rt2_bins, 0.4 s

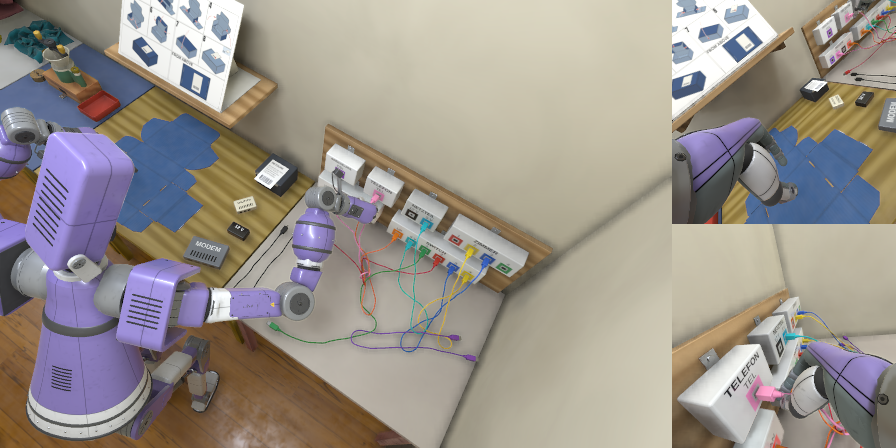R 553 -619 226, 68 -26 -69, -36 -93 0, 0, tips 9 44 122, 17 48 125, 6 45 63, -10 43 56. L 458 219 264, 0 -1 -100, -82 57 -1, 15, tips 15 -25 124, 15 -68 125, 6 -43 75, -10 -40 67. Base. Camera -157 -547 1251, 51 2 -86, 21 -97 10

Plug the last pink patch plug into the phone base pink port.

0 125 129 128 123 117 128 220 127 105 134 123 156 135 128 128 133 128 127 134 128 128 128 128 128 128 213 128 128 128 128 128 128 128 128 128 128 128 128 128 128 128
